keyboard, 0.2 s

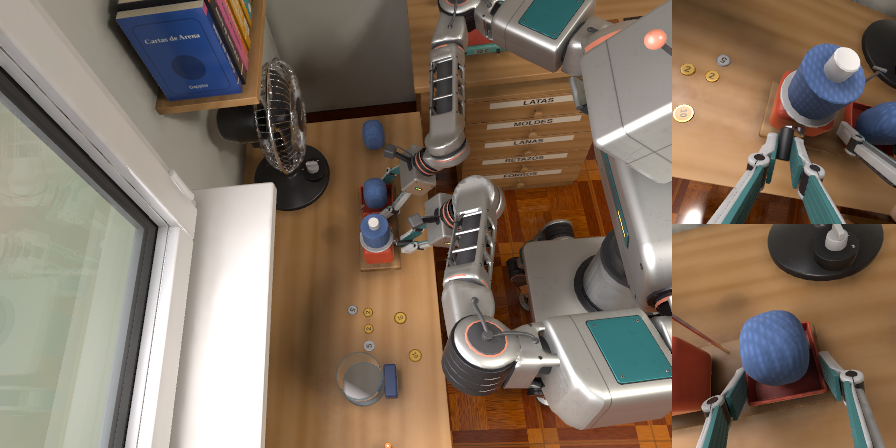R -78 1233 698, -60 80 0, -1 0 100, 81. L -20 1180 547, -54 84 9, -2 -11 99, 15. Camera 1274, -14 88 45, 99 16 0

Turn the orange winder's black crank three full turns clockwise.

R> s1 x10 L> r8 w12 i2 x15
